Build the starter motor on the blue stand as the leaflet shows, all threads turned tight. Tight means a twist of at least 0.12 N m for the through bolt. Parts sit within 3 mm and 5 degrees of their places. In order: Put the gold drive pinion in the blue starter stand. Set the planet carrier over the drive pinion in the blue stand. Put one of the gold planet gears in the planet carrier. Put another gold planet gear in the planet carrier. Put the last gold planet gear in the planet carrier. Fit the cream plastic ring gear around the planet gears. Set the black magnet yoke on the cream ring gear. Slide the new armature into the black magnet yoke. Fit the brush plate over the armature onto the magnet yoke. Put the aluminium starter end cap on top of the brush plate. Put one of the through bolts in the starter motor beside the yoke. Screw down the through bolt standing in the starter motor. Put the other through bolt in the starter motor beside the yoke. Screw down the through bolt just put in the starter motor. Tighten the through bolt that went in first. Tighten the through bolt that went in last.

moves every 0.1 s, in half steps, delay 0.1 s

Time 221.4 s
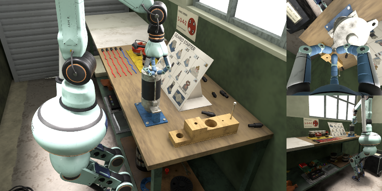C533 R514621474500600501576499565013t500485633i513507632m487508632e436520479

R500498500500384500500
R500500500500384500500
R500502500498384501500
R500504500498386501500
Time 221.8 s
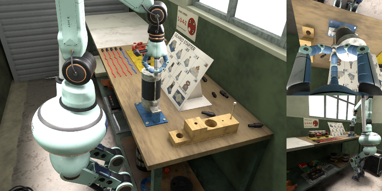C533 R514621474500600500499500600013t500485633i513507632m487508632e436520479

R500506500500394500500t500505500i496498500m504497500
R500508500500434500500
R500506500500476500500t500505500i496498500
R500502500t500500499i496497500m504497500
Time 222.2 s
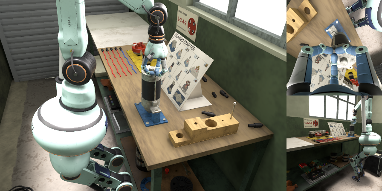C533 R514623474500600500432500574006t500489633i510506633m490506632e437520478

Rt500499500i496497500m504498500
Ri498499500m500500499
Rt500505497i495498496m505498496
R502502499500508500500t500505497i495499496
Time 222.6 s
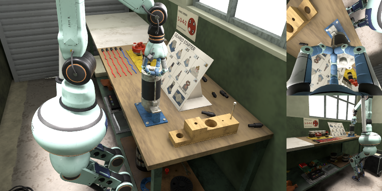C533 R513622474500600500432500573004t500488633i508504633m491504633e437520478

R502502499500548500500
R502502499500592500500i495498496
R502502499500614500500t500505497i494497495m506496495
R502502499500618500500i493496495m507495495
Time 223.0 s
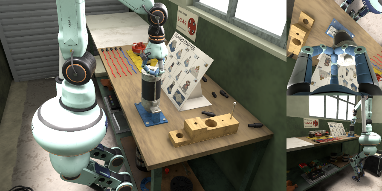C533 R514623474500600500471500596004t500489632i508505633m491505632e437520478

R502502499500616500500t500506496i492496494
R501502497500618500500i491495493m508494494
R501502497500618500500
R501502497500616500500t500507495i490494492m510493492
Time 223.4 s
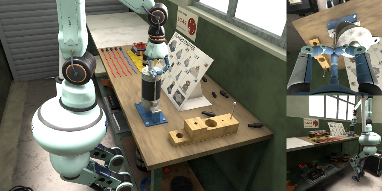C533 R514623474500600500555500584004t500489632i508505633m491506632e437520478

R501502497500618500500
R499502498500618500500t500508495i489493491m511492492
R499502498499616498500t500509494i488493490m511492491
R499502498501618497500i487493489m512492490
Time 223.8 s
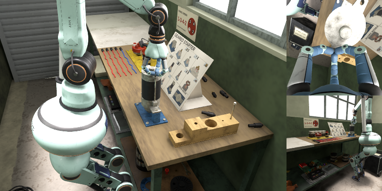C533 R514623474500600500597500523004t500489632i508505633m491506632e437520478

R499502498502616499500
R499502498500616500500t500510493i486492488m513491489
R499502498500616500500t500511493i485492487m514490488
R499502498502618499500
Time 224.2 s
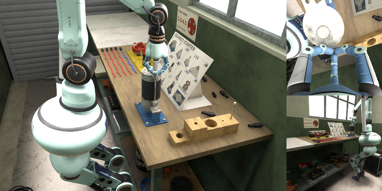C533 R514623474500600500573500431004t500489632i508505633m491505633e437520478

R500502500502616499500t500512492i484491486m515490487
R500502500500618500500t500512491i484491485m516489486
R500502500500618500500i483490484m516489485
R500502500500614500500t500513490m517489484
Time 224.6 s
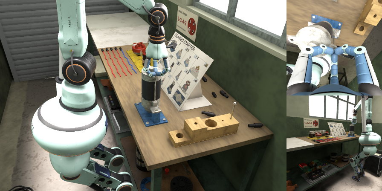C533 R514623474500600500495500400004t500490632i508505633m491506633e437520478

R500502500500616500500i482489483m518488484
R500502500500618500500
R500502500500618500500t500514489i481489481m519487482
R500502500500610500500t500511492i485491486m515490487
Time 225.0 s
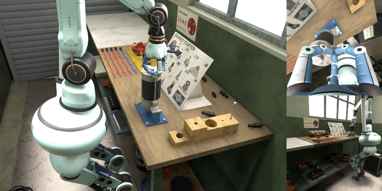C533 R514623474500600500420500440004t500490632i508505633m491506633e437520479

R500500500500568500500t500504497i494497496m506496496
R500498500500524500500t500499500i501500500m499500500
R500494500t500497500i503502500m497502500
R501492502499494498500t500496500i504502500m496502500
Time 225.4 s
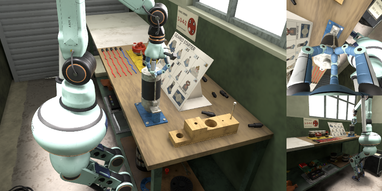C533 R514622474500600501403500477005t500489632i508505633m491505633e437520479

R500494500499452498500i504502500
R500498500498408501500
R500500500498388501500
R500500500500386500500
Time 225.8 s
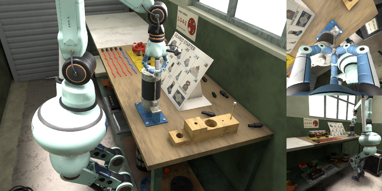C533 R514621474500600500423500436013t500486633i512507633m488507633e436520479

R500500500501384502500
R500500500500384500500
R500500500500386500500
R500500500500384500500
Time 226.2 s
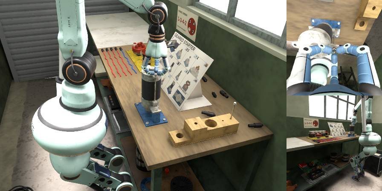C533 R514621474500600500500500400013t500486633i513507633m487507633e436520479

R500500500500386500500
R500500500498386501500
R500500500498384501500
R500500500500384500500
